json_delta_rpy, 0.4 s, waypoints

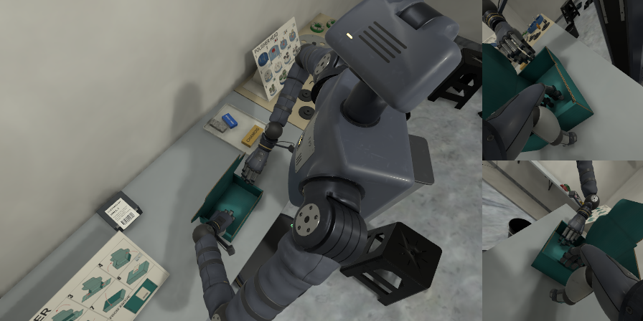R 221 -135 85, 4 17 -98, 33 93 18, 59, tips 15 10 124, 21 85 126, 4 84 126, -13 85 121, -28 87 110. L 297 97 16, 4 -2 -100, 37 93 0, 78, tips 15 -3 124, 21 -90 124, 3 -101 124, -13 -88 121, -28 -90 109. Base. Camera 219 409 1077, 7 -52 -85, -97 -23 6

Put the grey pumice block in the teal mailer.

{"right": {"position": {"x": -7.6, "y": -33.7, "z": 19.7}, "rotation": {"roll": -2.7, "pitch": 1.8, "yaw": -0.5}, "grip": 0.73, "thumb": {"thumb_x": 0.1, "thumb_y": -5.3, "thumb_z": -0.1}, "index": {"index_x": 0.0, "index_y": 4.9, "index_z": -0.1}, "middle": {"middle_x": -0.3, "middle_y": 6.0, "middle_z": -0.3}, "ring": {"ring_x": 0.0, "ring_y": 4.8, "ring_z": -0.2}, "little": {"little_x": 0.2, "little_y": 3.5, "little_z": -1.2}}, "left": {"position": {"x": 0.6, "y": 5.2, "z": 10.8}, "rotation": {"roll": 3.1, "pitch": -1.1, "yaw": 0.1}, "grip": 0.79, "thumb": {"thumb_x": 0.3, "thumb_y": 1.6, "thumb_z": 0.1}, "index": {"index_x": -0.1, "index_y": -2.1, "index_z": 0.7}, "middle": {"middle_x": 0.3, "middle_y": 3.6, "middle_z": 0.6}, "ring": {"ring_x": 0.0, "ring_y": -4.4, "ring_z": 0.0}, "little": {"little_x": 0.0, "little_y": -3.5, "little_z": -1.5}}}
